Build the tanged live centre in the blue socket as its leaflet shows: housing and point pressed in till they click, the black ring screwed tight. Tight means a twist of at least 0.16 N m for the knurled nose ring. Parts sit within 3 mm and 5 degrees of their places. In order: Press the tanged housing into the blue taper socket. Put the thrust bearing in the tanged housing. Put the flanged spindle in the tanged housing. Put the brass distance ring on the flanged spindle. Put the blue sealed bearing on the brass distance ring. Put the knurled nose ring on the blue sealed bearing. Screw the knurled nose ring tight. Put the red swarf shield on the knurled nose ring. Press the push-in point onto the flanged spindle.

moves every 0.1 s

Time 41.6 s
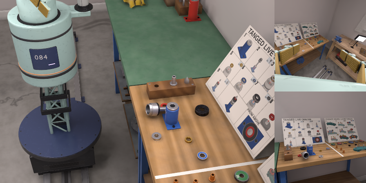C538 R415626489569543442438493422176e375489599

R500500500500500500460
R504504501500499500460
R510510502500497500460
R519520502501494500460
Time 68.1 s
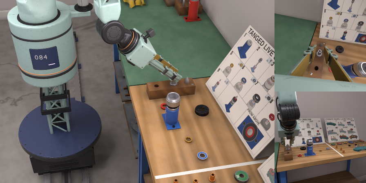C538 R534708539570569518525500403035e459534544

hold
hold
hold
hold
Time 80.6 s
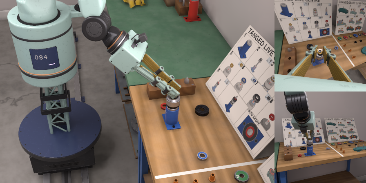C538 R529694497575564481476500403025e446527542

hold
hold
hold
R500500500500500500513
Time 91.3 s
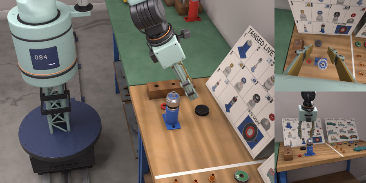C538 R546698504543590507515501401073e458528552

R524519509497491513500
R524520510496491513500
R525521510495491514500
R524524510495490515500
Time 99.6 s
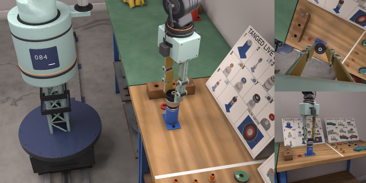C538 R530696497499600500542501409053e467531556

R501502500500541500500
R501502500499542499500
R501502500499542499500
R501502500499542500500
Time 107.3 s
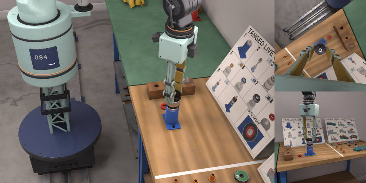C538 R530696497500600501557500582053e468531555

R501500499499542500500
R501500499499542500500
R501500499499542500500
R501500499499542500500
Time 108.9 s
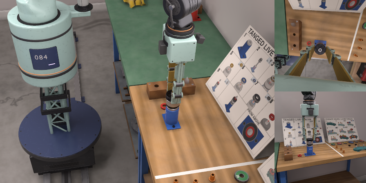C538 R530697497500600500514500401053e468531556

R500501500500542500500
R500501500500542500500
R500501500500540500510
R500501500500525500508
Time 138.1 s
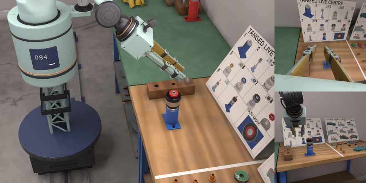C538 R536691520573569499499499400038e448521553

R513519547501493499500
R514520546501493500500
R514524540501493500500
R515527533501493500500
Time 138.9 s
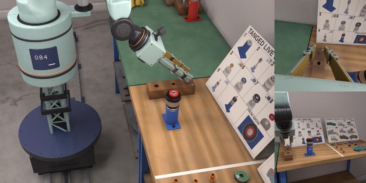C538 R546709542573568509513500401038e468535550

R501505500
hold
R500501500
hold
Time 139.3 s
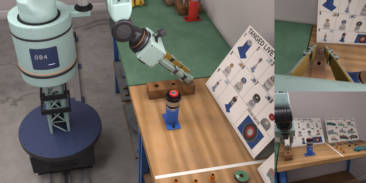C538 R546710542573568510513500401038e469537549

hold
hold
R501503500
R503507500
R504509500
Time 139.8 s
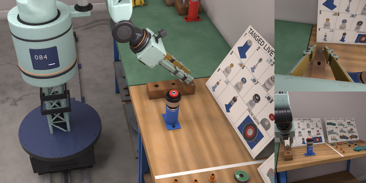C538 R546711542573568510513500401038e470538549

R503508500
R502504500
R501502500
hold
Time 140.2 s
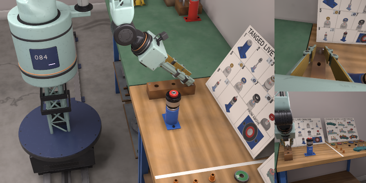C538 R548714542573568510513500401038e472540548

R500500500500500500471
hold
hold
hold
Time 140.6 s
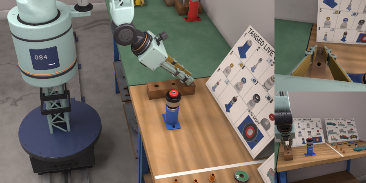C538 R548714542573568510513500401021e472540548

hold
hold
hold
hold
R499491500
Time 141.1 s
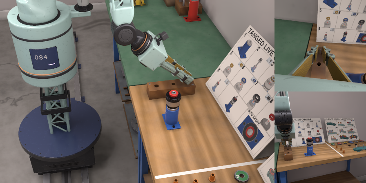C538 R548714542573568510513500401018e472540548

R498482498500501500500
R491473488500503500500
R485470476500505500500
R481469465500506500500
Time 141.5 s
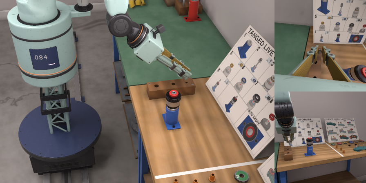C538 R543703535573568506508500400018e464532551

R483471459500506500500
R485473456500507500500
R485472455499507500500
R485472455499508500500
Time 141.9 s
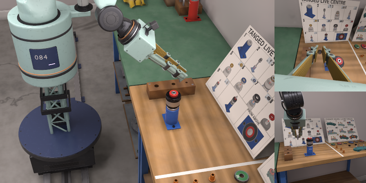C538 R536691517573568500499500400018e450524551

R484472456499508500500
R485473457499508500500
R486478460499507500500
R490490469499506500500
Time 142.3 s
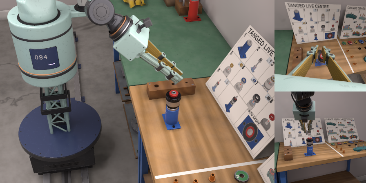C538 R530681500573568493489500401018e440518551

R494503481499505500500
R498510491499504500500
R500510498
hold
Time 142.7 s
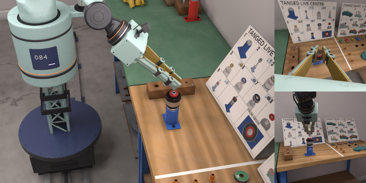C538 R529685497573568489485500401018e440520549

hold
R499500500
hold
hold
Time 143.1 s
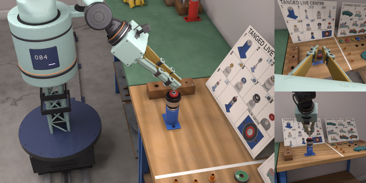C538 R529685497572568489485500401018e440520549

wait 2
R500501500
R500503500
R501505500
R501506500
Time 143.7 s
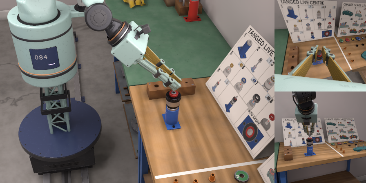C538 R529686497572568489485500401018e441521548

R500506500
R500505500
R500505500
R500504500
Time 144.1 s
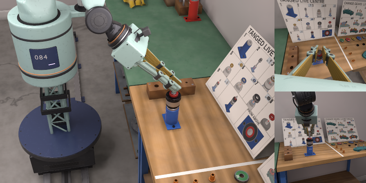C538 R529688497572568489485500401018e442523546

R499503500
hold
R500500500
hold
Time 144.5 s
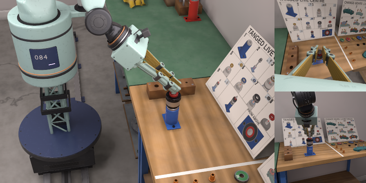C538 R529689497573568489485500401018e442523546

hold
R500502500
R500505500
R500507500
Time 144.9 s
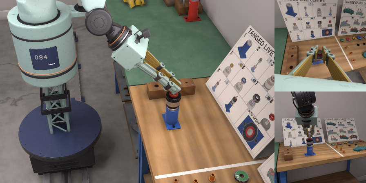C538 R529689497572568489485500401018e442524545

R500507500
R500509500
R500510500
hold
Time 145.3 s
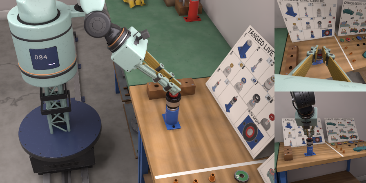C538 R529690497574567489485500401018e443524544

hold
hold
R500506500
R500503500
R500499500
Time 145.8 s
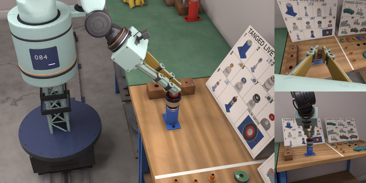C538 R529690497573567489485500401018e443524545

R500497500
R500496500
hold
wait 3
R500500500500500500500
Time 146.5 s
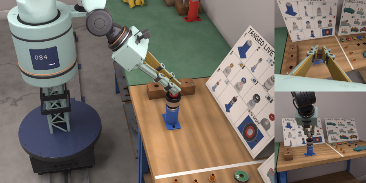C538 R529690497572568489485500401018e442524545

hold
hold
hold
R500500500
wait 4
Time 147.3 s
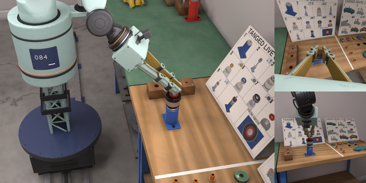C538 R530690497572568489485500401018e443524545

R500500500500500500518
hold
hold
hold
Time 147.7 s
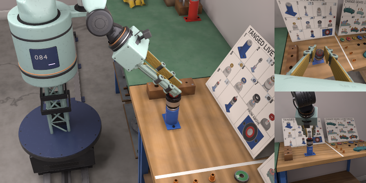C538 R530690497572568489485500401037e443524545

hold
hold
R497489501500500499540
R492477502499500499540
R484462503499500500540
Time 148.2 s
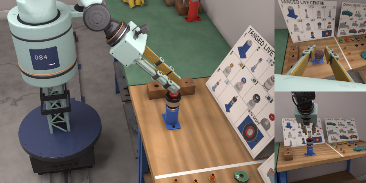C538 R527684497573568489485499401048e440521548

R479456503500500500540
R473453504501500500535
R469455504
R471460504
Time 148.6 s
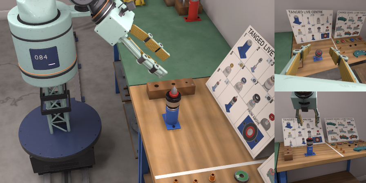C538 R516665499573568488484499401090e426508561

R475466504
R483476503
R490486501
R496495500
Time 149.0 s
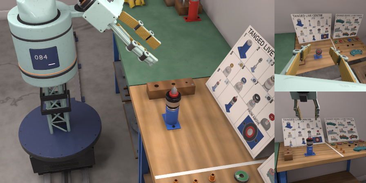C538 R509656500573568488485499401090e417502570

R499498500
hold
hold
hold
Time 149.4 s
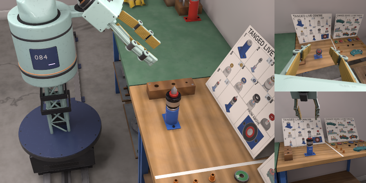C538 R509655500573568489485500401090e417501570

hold
hold
hold
hold
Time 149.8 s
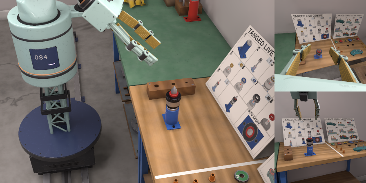C538 R509655500573568489485500401090e417501570

hold
hold
hold
hold
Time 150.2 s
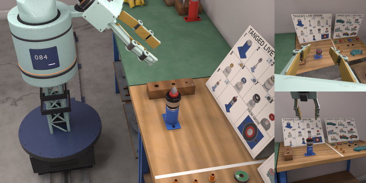C538 R509655500573568489485500401090e417501570

done
